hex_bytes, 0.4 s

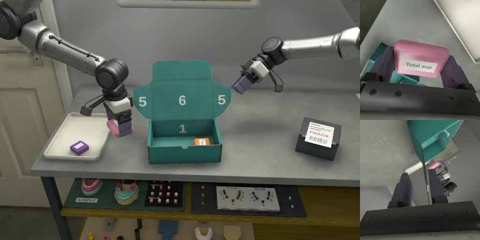R 197 541 983, -70 61 -36, 11 -41 -91, 30. L -191 592 841, 1 100 0, -53 0 85, 81. Base. Camera 704, 0 57 83, 100 0 0

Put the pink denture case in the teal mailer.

800800800800800800AD34C761A7EF80A807B88365800800800
